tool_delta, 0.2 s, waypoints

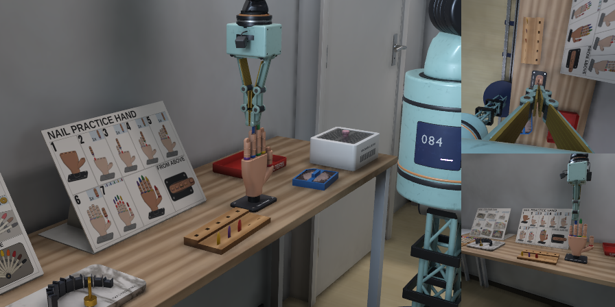R 59 377 1648, 0 100 0, -82 0 57, 0. Camera 623, 0 28 96, 100 0 0

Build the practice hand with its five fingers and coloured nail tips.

R500500510500500500499
